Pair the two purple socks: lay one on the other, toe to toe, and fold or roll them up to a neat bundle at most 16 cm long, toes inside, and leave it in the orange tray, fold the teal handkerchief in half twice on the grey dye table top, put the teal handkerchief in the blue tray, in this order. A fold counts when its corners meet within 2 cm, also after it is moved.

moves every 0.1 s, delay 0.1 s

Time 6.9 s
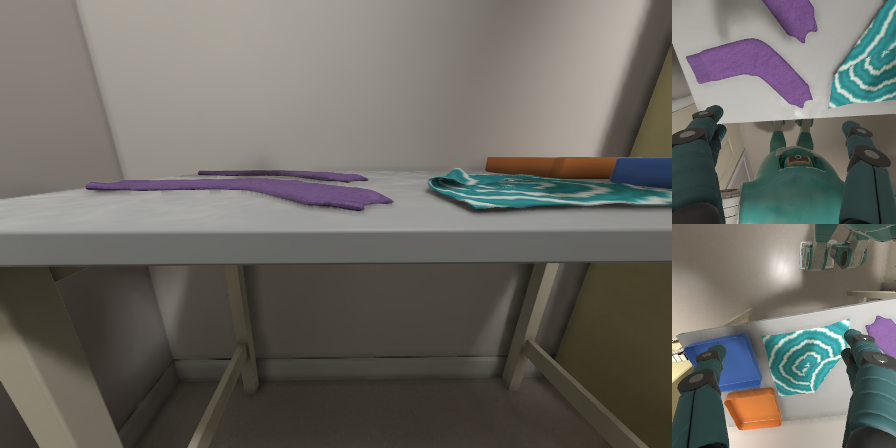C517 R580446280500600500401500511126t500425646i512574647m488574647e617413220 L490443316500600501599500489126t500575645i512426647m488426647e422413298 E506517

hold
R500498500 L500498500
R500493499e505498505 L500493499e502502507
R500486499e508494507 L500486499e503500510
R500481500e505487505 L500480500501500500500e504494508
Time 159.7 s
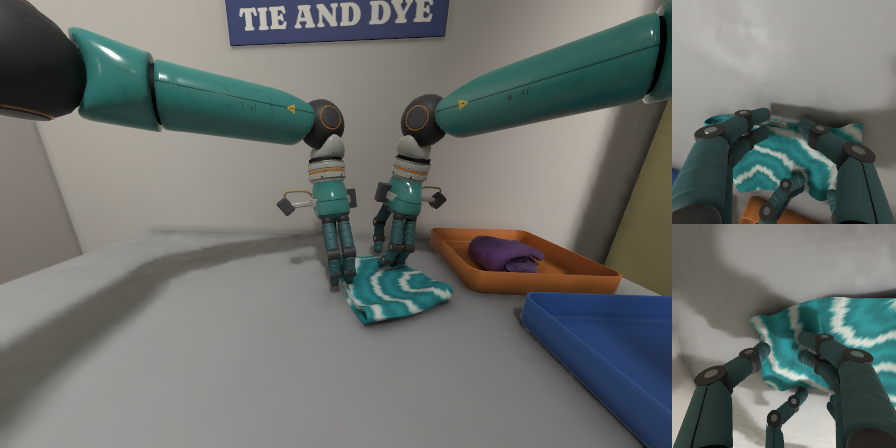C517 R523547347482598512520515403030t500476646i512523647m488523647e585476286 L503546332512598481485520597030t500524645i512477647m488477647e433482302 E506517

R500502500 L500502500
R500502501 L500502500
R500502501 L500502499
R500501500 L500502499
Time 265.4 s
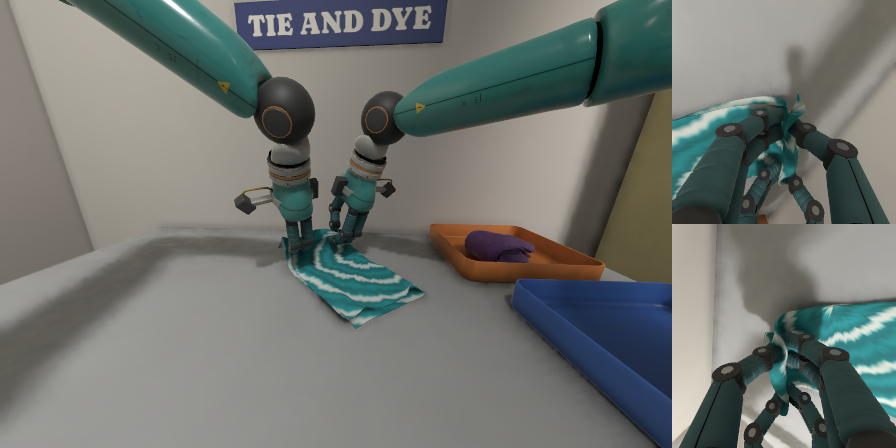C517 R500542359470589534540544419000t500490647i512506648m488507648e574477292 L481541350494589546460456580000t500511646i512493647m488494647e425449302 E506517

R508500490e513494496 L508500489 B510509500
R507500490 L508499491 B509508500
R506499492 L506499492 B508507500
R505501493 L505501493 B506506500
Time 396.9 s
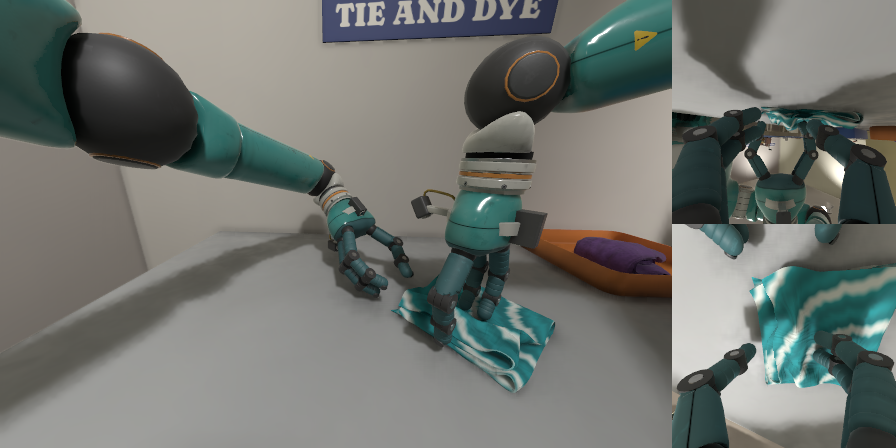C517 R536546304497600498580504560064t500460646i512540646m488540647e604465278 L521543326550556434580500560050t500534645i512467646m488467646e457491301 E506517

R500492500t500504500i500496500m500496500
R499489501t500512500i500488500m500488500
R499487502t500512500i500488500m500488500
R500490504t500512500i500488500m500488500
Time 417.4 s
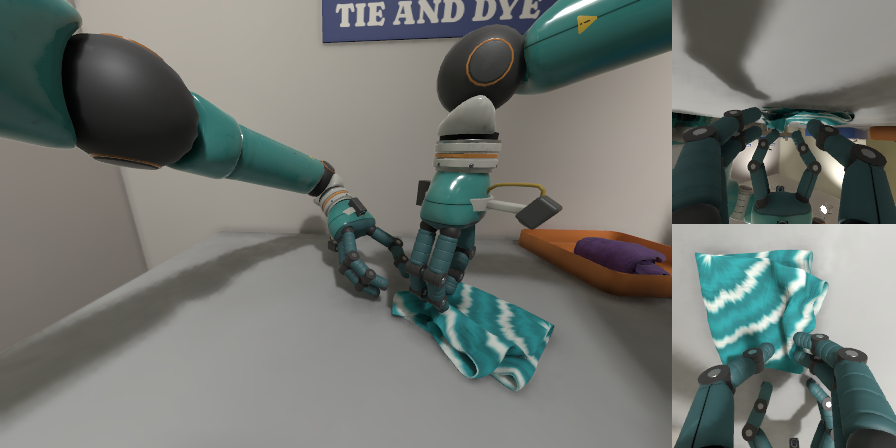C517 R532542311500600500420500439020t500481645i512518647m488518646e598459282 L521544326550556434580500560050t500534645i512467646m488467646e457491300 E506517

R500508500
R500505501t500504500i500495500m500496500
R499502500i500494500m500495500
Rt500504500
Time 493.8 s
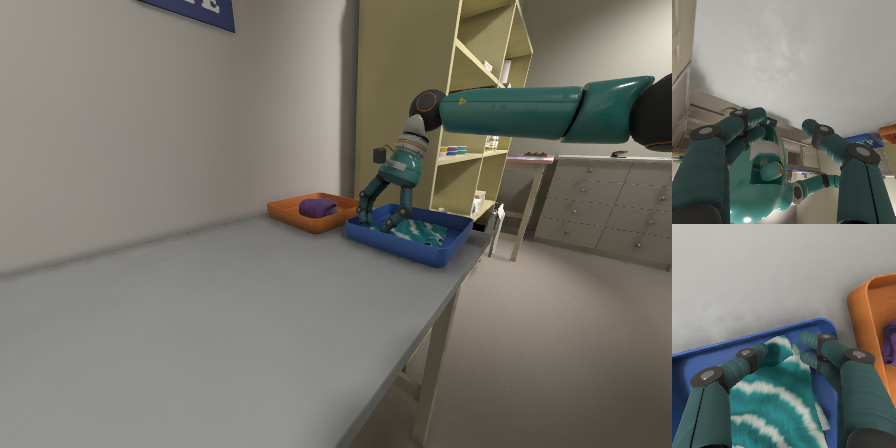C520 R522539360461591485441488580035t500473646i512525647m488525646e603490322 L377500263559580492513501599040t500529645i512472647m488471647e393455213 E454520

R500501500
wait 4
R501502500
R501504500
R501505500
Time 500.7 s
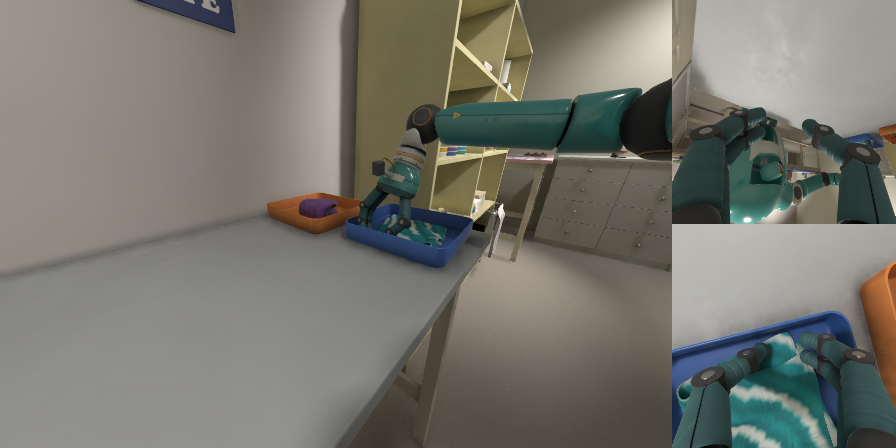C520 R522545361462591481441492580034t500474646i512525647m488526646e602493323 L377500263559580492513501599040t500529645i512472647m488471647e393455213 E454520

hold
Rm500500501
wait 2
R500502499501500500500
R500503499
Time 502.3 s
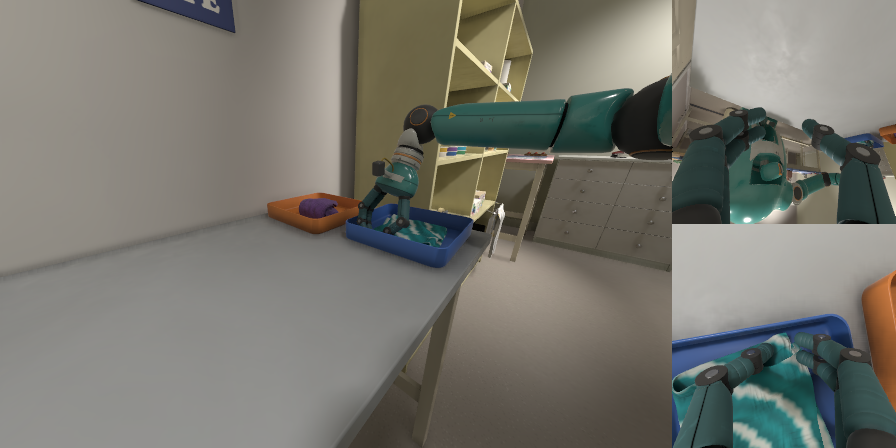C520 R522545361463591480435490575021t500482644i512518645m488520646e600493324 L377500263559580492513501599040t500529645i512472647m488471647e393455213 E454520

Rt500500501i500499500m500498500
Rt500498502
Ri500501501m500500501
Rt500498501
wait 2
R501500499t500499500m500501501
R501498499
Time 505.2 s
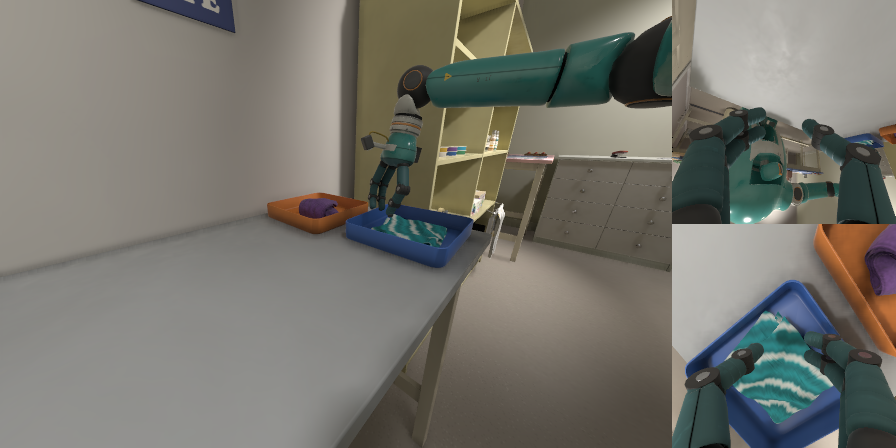C520 R528532369481598490481506598045t500469645i512530647m488530647e599477328 L377500263559580492513501599040t500529645i512472647m488471647e393455213 E454520

R505499513499522494500
R506501514500523495500
R506502514500522495500e495502503
R506502515500522496500
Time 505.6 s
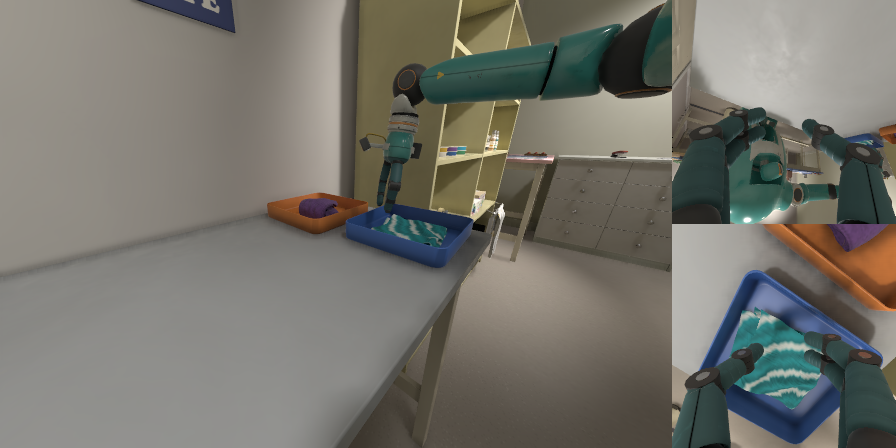C520 R531532374487599495514507599045t500469645i512530647m488530647e596474330 L377500263559580492513501599040t500529645i512472647m488471647e393455213 E454520

R505502515500523496500
R505502515500523496500
R505502515500523496500
R506502515500522496500
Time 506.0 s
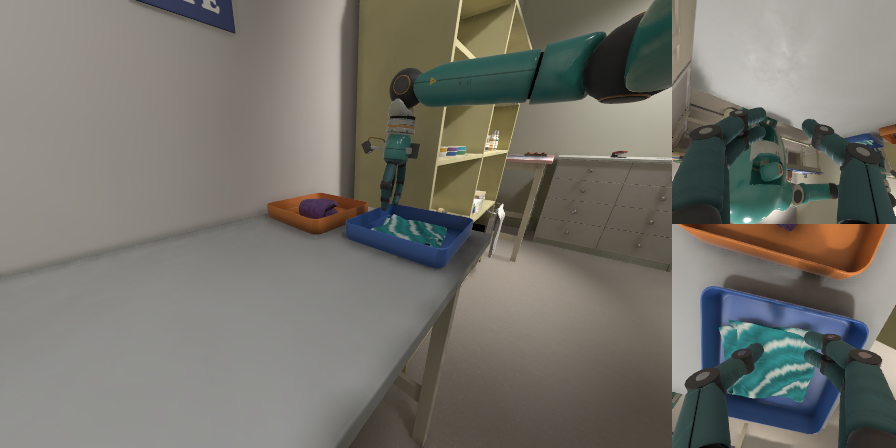C520 R533533381492600498547505588045t500469645i512530647m488530647e593476332 L377500263559580492513501599040t500529645i512472647m488471647e393455213 E454520

R506502515501521496500
R505502513501520496500
R503502510500515497500
R502501506500510498500
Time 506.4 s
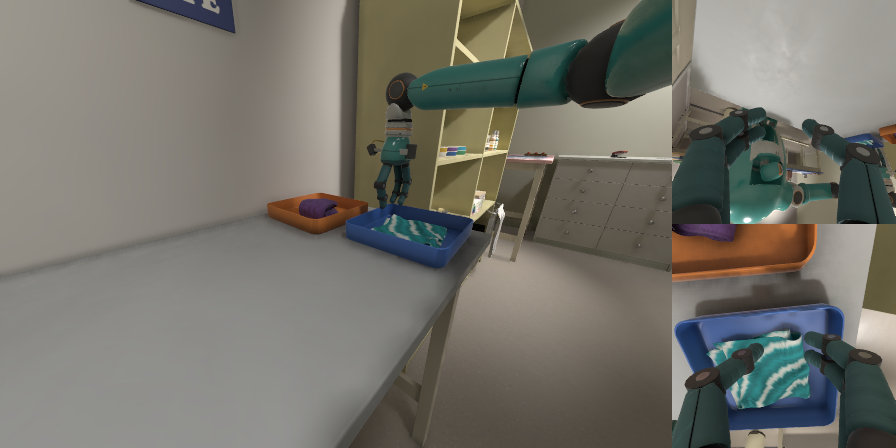C520 R535534387498600500572501569045t500469645i512530647m488530647e590477334 L377500263559580492513501599040t500529645i512472647m488471647e393455213 E454520

R501500503
hold
R500500500500500500500
hold
Rt500504500i500495500m500495500
R500501501t500511500i500489500m500489500
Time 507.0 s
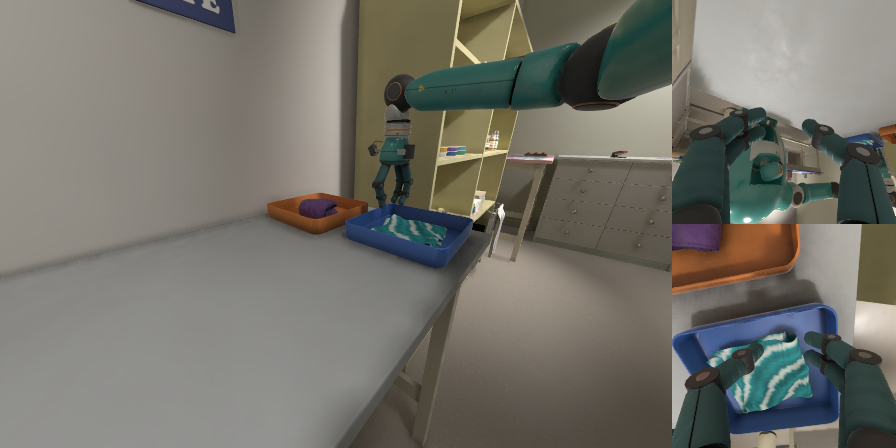C520 R536534388499600500576500564043t500469645i512529647m488529647e588477335 L377500263559580492513501599040t500529645i512472647m488471647e393455213 E454520

R501502501501501499500t500504499i500497499m500497499
R501504502501502498500t500502500i500497500m500497500
R501505504501503498500t500501500i500499500m500499500
R501506504502503498500t500505499i500495499m500495499
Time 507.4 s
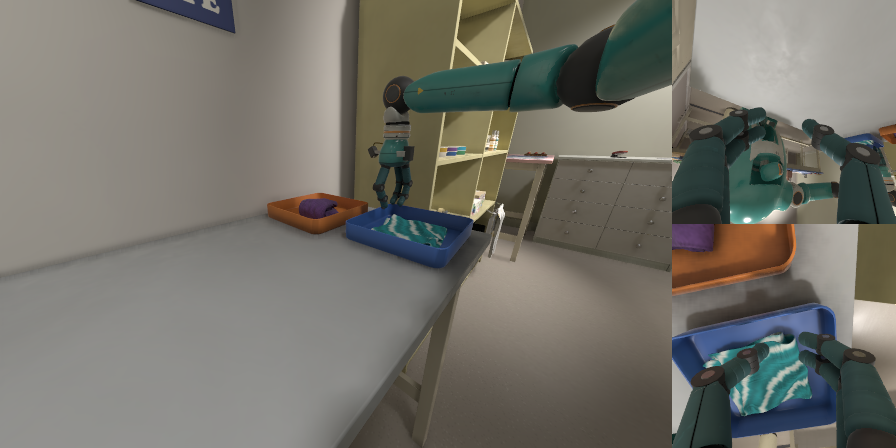C520 R536535389501600501578498563032t500475645i512524646m488524647e588478335 L377500263559580492513501599040t500529645i512472647m488471647e393455213 E454520

R502507503502502498500t500503500i500497500m500497500
R502508502501502498500i500499500
R501508502t500504499i500497499m500496499
R501507501t500501500i500499500m500499500
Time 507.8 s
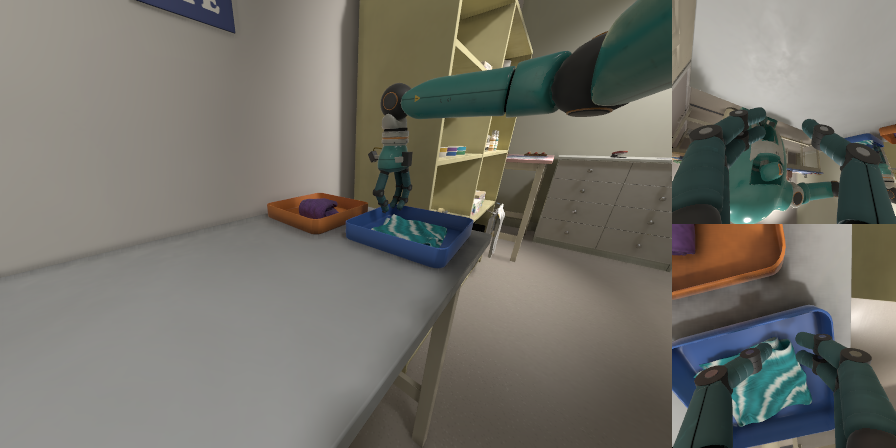C520 R537538390504600503580495560026t500478645i512521646m488521646e587479335 L377500263559580492513501599040t500529645i512472647m488471647e393455213 E454520

R501507501t500504499i500497499m500497499
R501506500t500500501i500501500m500500501
R500504500t500503499i500498499m500497499
Rt500499500i500501500m500500501
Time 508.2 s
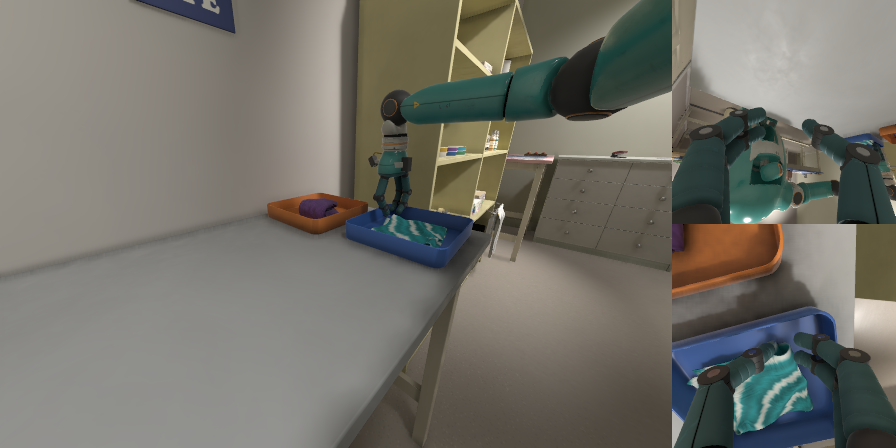C520 R537541391504600503580495560021t500481645i512519646m488518646e587481335 L377500263559580492513501599040t500529645i512472647m488471647e393455213 E454520

Rt500499500i500500501
Rt500498501
Rm500501500
hold
R501501500
hold
R501503499
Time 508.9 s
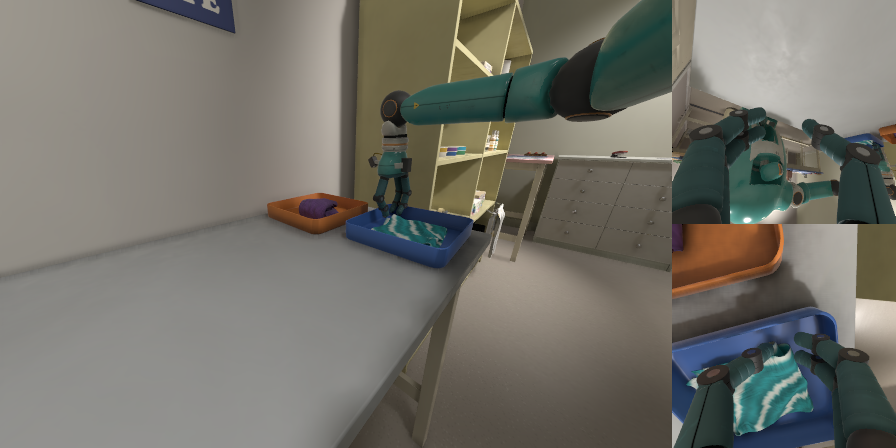C520 R537541391504600503580495560022t500480645i512519646m488519647e587481335 L377500263559580492513501599040t500529645i512472647m488471647e393455213 E454520

R501504499
R501504499
R501504499
R501504498
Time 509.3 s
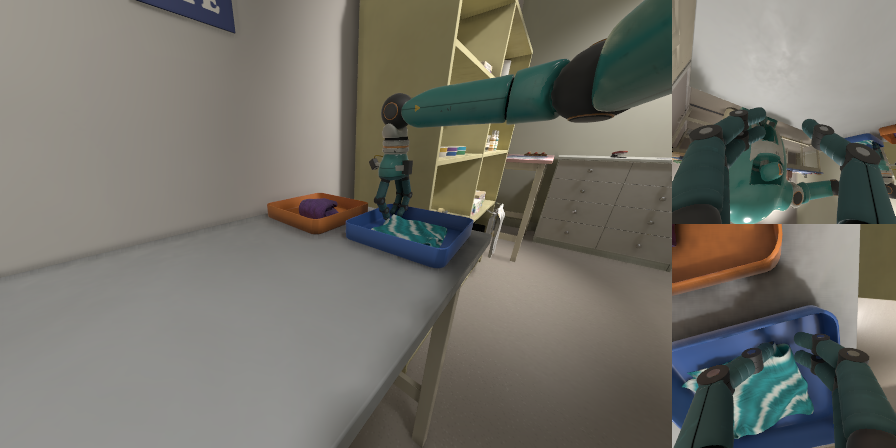C520 R538543390504600503580495560022t500480645i512519646m488519647e587481335 L377500263559580492513501599040t500529645i512472647m488471647e393455213 E454520

R501504498
R501504499
R501503499
R501503499
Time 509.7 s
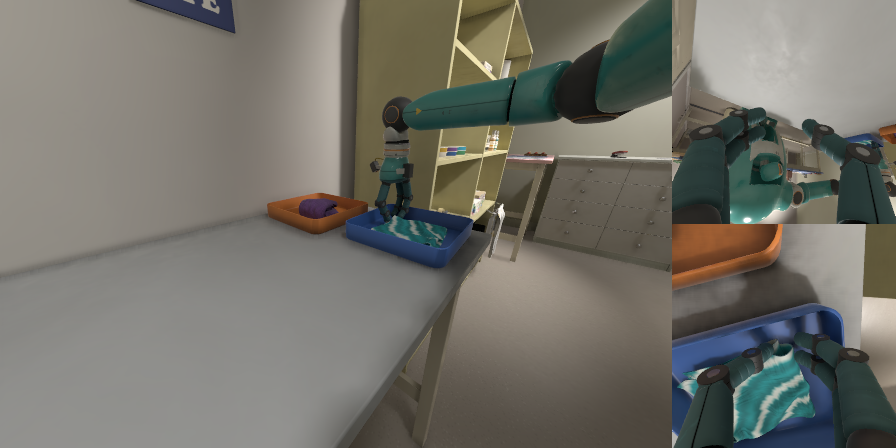C520 R538544390504600503580495560022t500480645i512519646m488519647e588482334 L377500263559580492513501599040t500529645i512472647m488471647e393455213 E454520

R500502500
R500503500
hold
R500500500
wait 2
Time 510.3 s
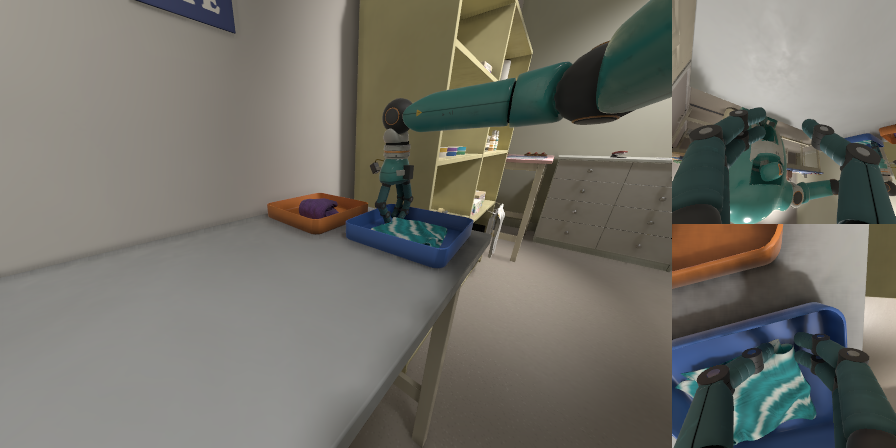C520 R538545390504600503580495560022t500480645i512519646m488519647e588482334 L377500263559580492513501599040t500529645i512472647m488471647e393455213 E454520

Rt500500501
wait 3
R501501500t500499500
R501502501t500503500i500497500m500496500
R501502501t500504498i500498499m500497499
R502502502t500508497i500495498m500495498
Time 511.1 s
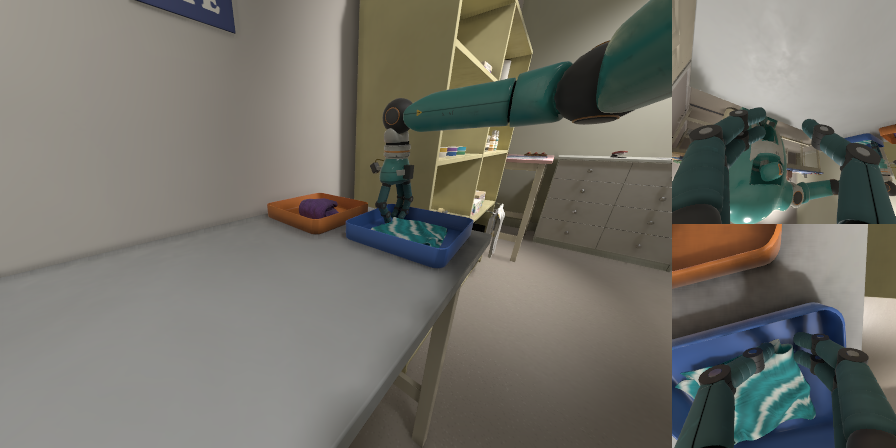C520 R538545390504600503580495560019t500482646i512518646m488518647e588482334 L377500263559580492513501599040t500529645i512472647m488471647e393455213 E454520

R502501502t500510497i500493498m500493498
R502500502
hold
Ri500498500m500497500
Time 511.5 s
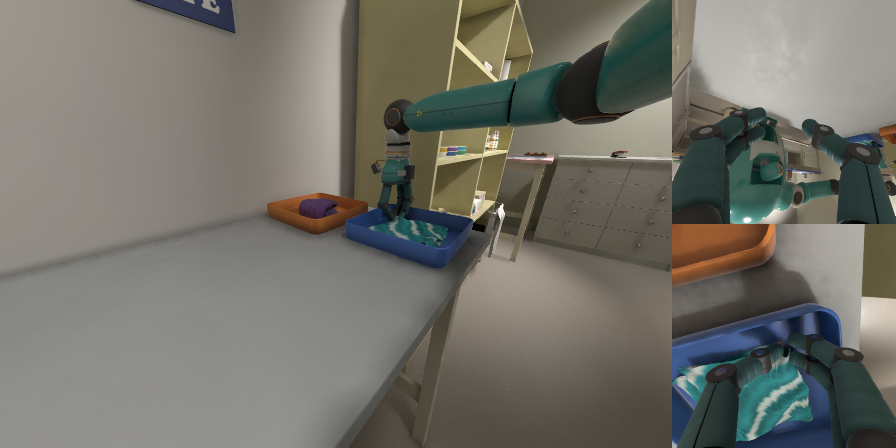C520 R539545390504600503580495560003t500491642i512511644m488512645e588482334 L377500263559580492513501599040t500529645i512472647m488471647e393455213 E454520

Rt500499501i500500501m500499500
Ri500501501m500501500
Rt500498502m500501501
R499500501t500497502i500502501m500502501
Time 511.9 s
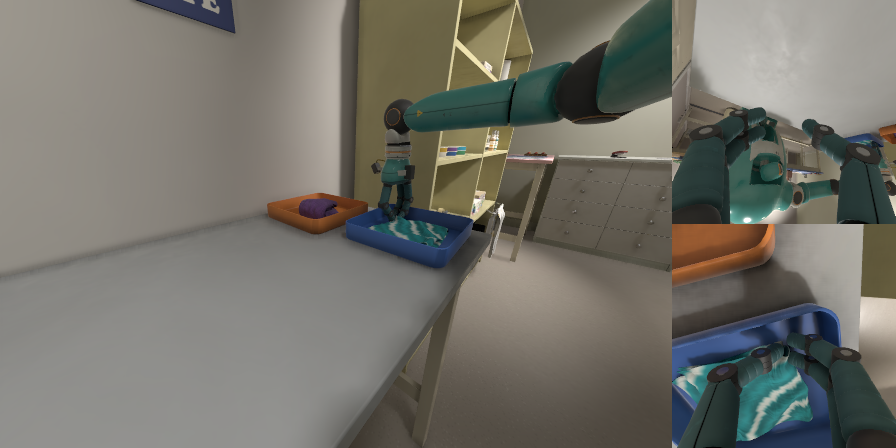C520 R539545390504600503580495560003t500491643i512511645m488511645e588482334 L377500263559580492513501599040t500529645i512472647m488471647e393455213 E454520

R499499501t500495501i500503501m500503501
R499498501t500494501i500503501m500503501
R498496502t500495501
R498494502
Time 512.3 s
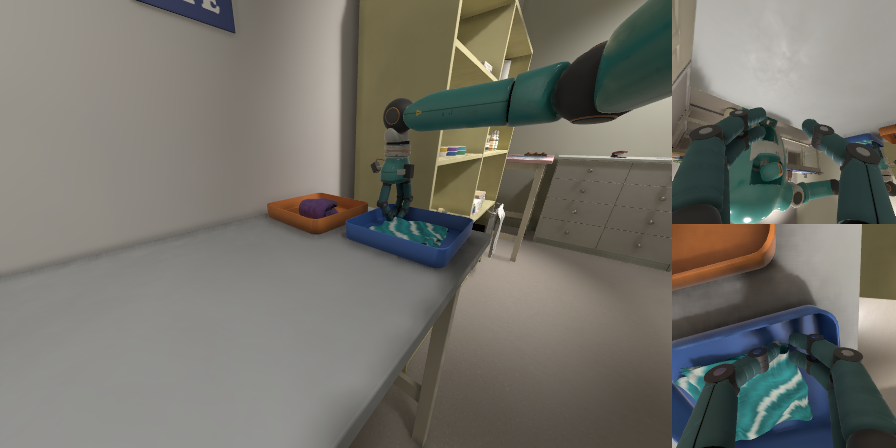C520 R539545391504600503580495560011t500486645i512514646m488514646e587482334 L377500263559580492513501599040t500529645i512472647m488471647e393455213 E454520

R497491501t500495500i500505500m500505500
R497488500t500487500i500513500m500513500
R496486498t500496500i500504500m500504500
R496483495t500492500i500509500m500509500
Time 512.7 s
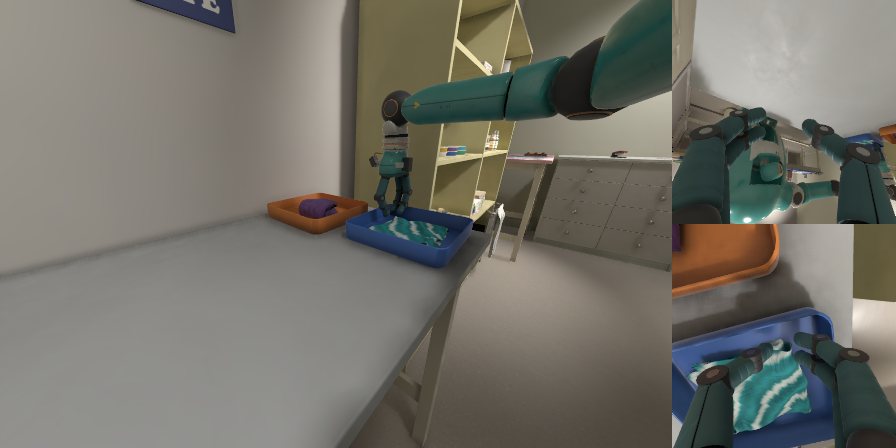C520 R537539391504600503580495560029t500476645i512522646m488522647e587480335 L377500263559580492513501599040t500529645i512472647m488471647e393455213 E454520

R494482491500499500500t500487500i500514500m500514500
R490486484499497500500t500480500i500521500m500521500
R487491477499496500500m500516500
R485495473499495501500
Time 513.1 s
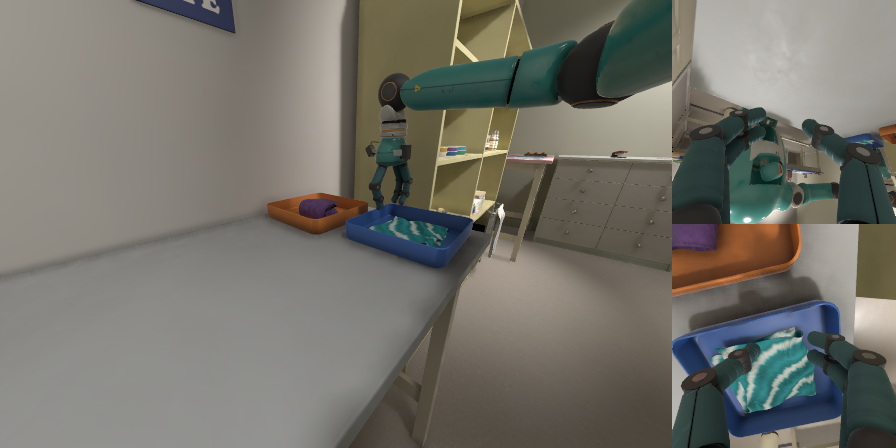C520 R534534386504600503578495562059t500462646i512537647m488537647e587477335 L377500263559580492513501599040t500529645i512472647m488471647e393455213 E454520

R483499470499494502500
R483501469499494502500
R483500469498494501500
R483500470498494501500
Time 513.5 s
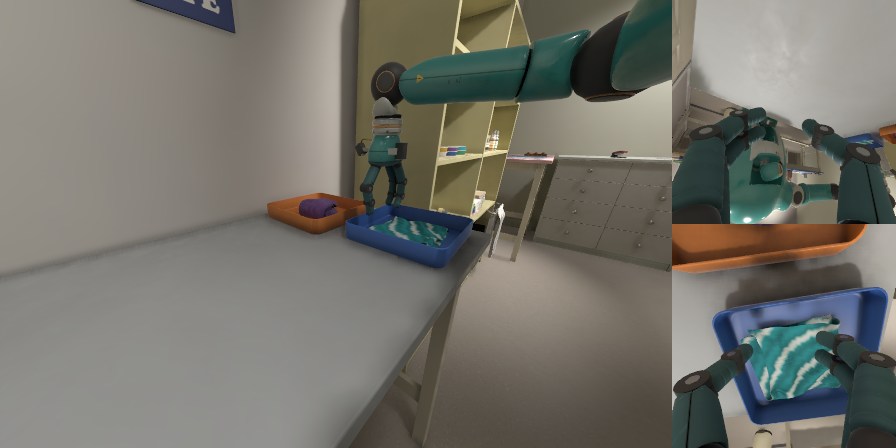C520 R527533373502600502572497569069t500456645i512543646m488543647e590475334 L377500263559580492513501599040t500529645i512472647m488471647e393455213 E454520

R484501472499494501500e499507500
R488501479499496501500
R493500487499498501500
R496500494
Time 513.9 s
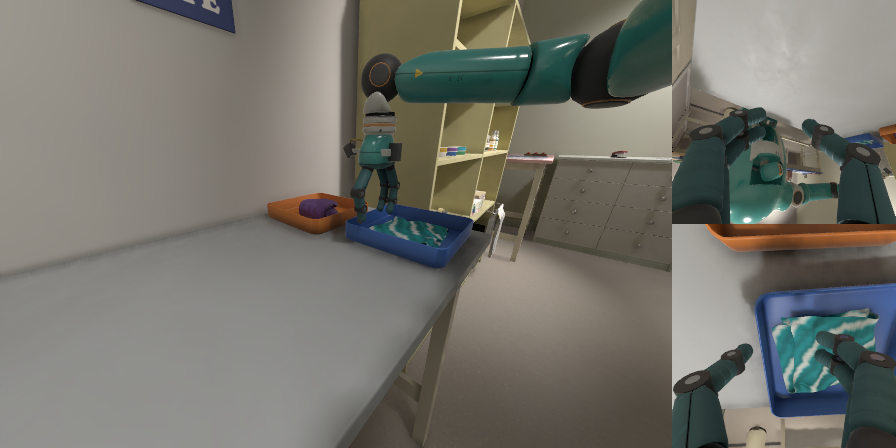C520 R521533362501600501567499574070t500456645i512543646m488543647e590477334 L377500263559580492513501599040t500529645i512472647m488471647e393455213 E454520

hold
hold
hold
R502500503t500509500i500491500m500492500
R505500506t500512500i500488500m500488500
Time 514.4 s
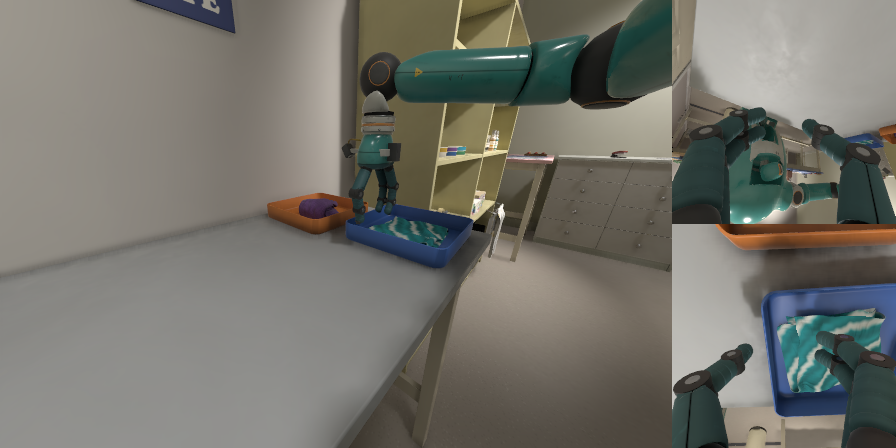C520 R520533361500600500567500574070t500456645i512543646m488543647e590477334 L377500263559580492513501599040t500529645i512472647m488471647e393455213 E454520

R510499511t500512500i500488500m500488500
R513499515t500512500i500488500m500488500
R515499518t500512500i500488500m500488500
R515499519500499500500t500505500i500496500m500496500
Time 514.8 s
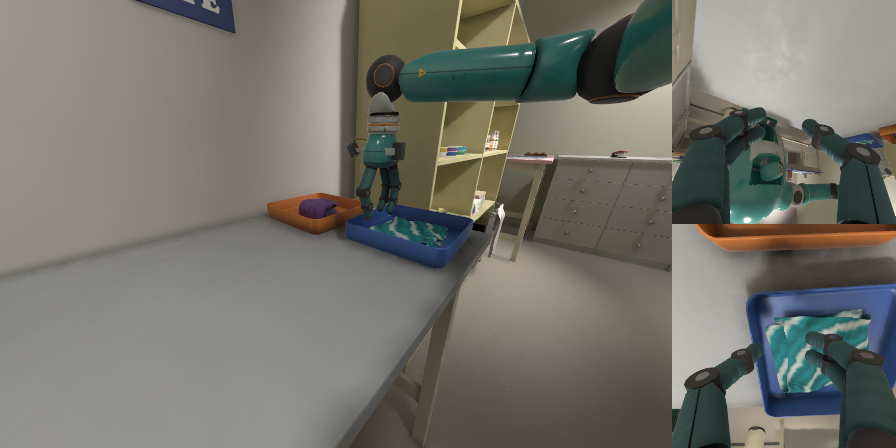C520 R524533366500600500567500574043t500470645i512530646m488530647e591475333 L377500263559580492513501599040t500529645i512472647m488471647e393455213 E454520

R516500519t500504499i500497499m500496499
R516500518t500503500i500497500m500496500
R516500518500500500500t500504500i500496500m500495500
R516501519499500500500
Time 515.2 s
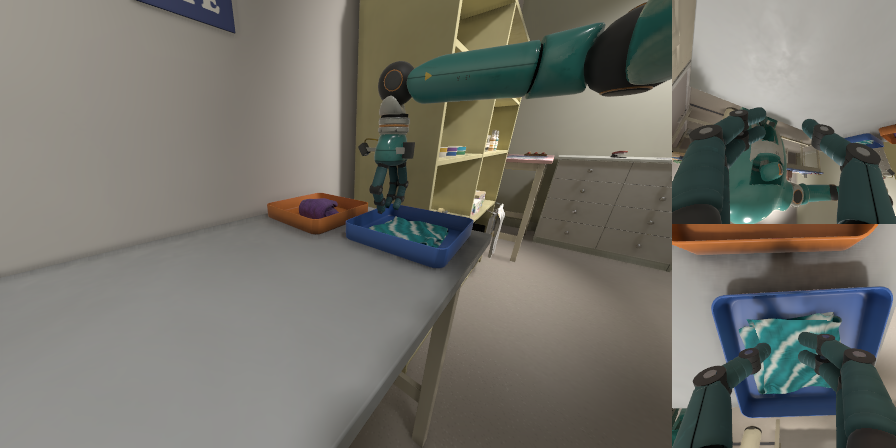C520 R531533374500600500566500575029t500477645i512523646m488523646e593473332 L377500263559580492513501599040t500529645i512472647m488471647e393455213 E454520

R516503519498499501500i500499500
R515505518497498503500t500506498i500496499m500496499
R515506517497498503500t500501500i500499500m500499500
R514506516497498503500t500499500
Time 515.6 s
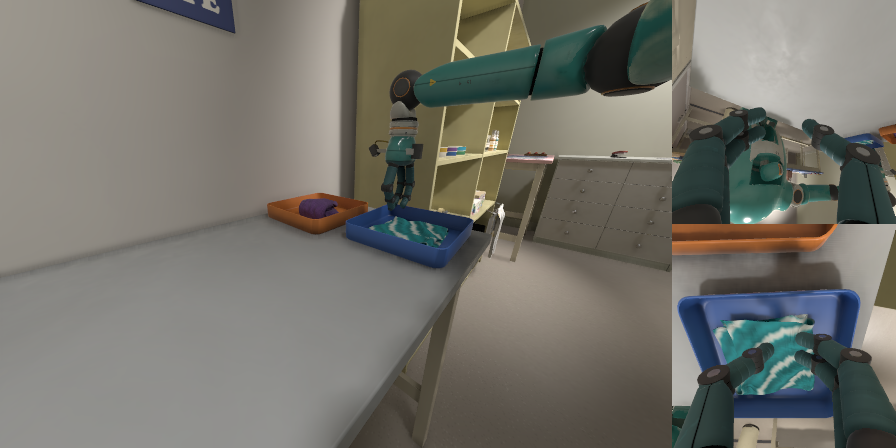C520 R538534382498600497565504576021t500481645i512520646m488519646e593474332 L377500263559580492513501599040t500529645i512472647m488471647e393455213 E454520

R510505512498499502500t500497501i500500501
R506503508499499501500
R503501504m500501500
R501500501500500500500
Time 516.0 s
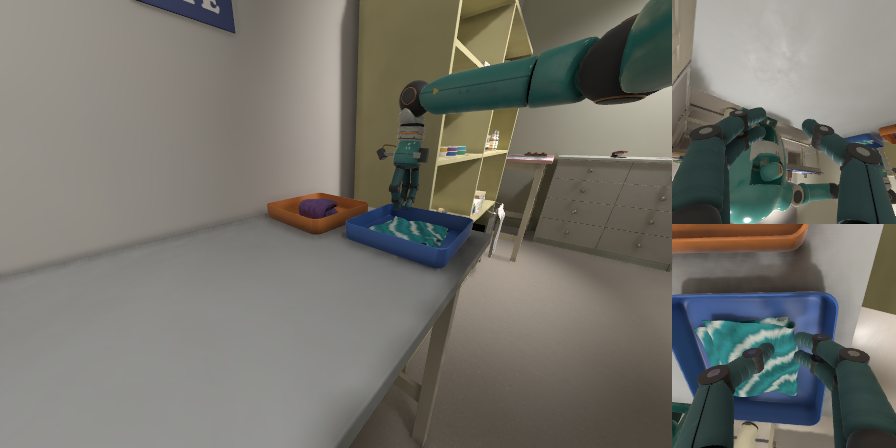C520 R542536387494600493564509577021t500481645i512519647m488518646e592476333 L377500263559580492513501599040t500529645i512472647m488471647e393455213 E454520

hold
hold
R500500501t500504500i500495500m500495500
R501501502501500499500
R502503502503499497500t500505500i500494500m500495500
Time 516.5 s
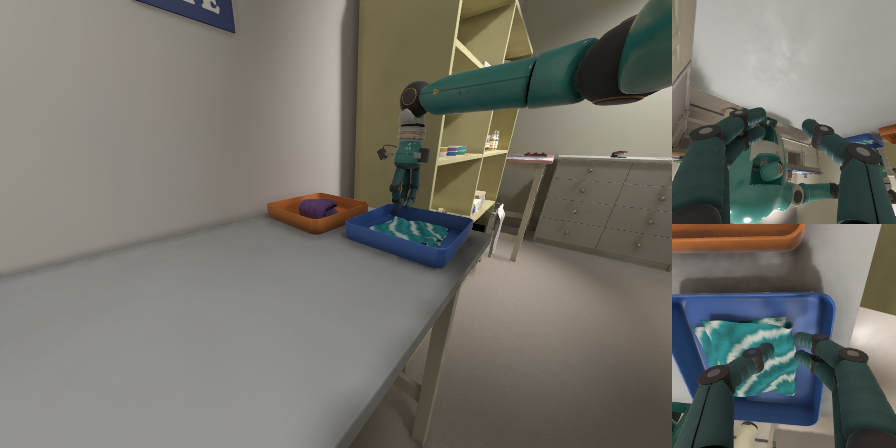C520 R542536388494600493564509577020t500481645i512518647m488518647e592476333 L377500263559580492513501599040t500529645i512472647m488471647e393455213 E454520

R502504503504499497500t500504500i500494500m500495500
R502504503503500498500t500504500i500494500m500495500
R501504502502500498500t500504500i500494500m500495500
R501503501t500504500i500494500m500495500
